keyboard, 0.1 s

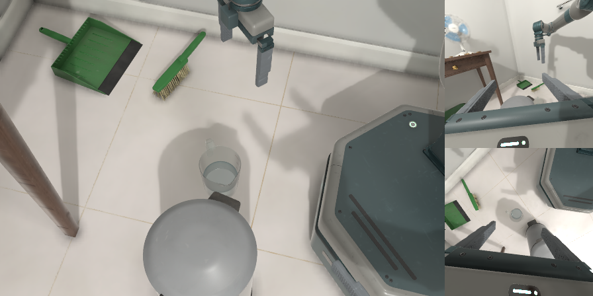R 31 883 705, 0 100 0, 51 0 -86, 128. L 110 820 199, -51 7 86, 86 3 51, 128. Camera 1483, -1 88 48, 100 1 0

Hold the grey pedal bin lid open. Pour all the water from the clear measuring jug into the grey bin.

L> w1 x3
